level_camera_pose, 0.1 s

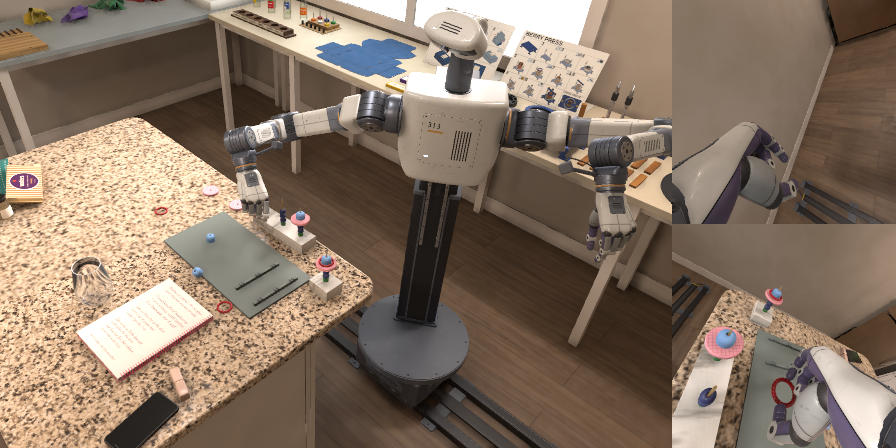R -192 953 1237, -1 100 0, 40 0 -92, 22, tips 17 21 106, 17 72 108, 6 43 70, -10 41 61, -21 40 56. L 607 791 924, 0 100 0, -5 0 100, 14, tips 15 -26 125, 15 -67 125, 6 -43 74, -10 -40 66, -21 -39 60. Base. Camera 1072, 2 62 79, 100 -3 0
R452738559499600500540500408022t500500500i500500500m500500500r500500500l500500500 L652698481500600500495500600014t500500500i500500500m500500500r500500500l500500500 B500500500

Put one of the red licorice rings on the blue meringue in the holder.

R466733561500600500546500411020i500499499r500500501l500499500 Lr500501499
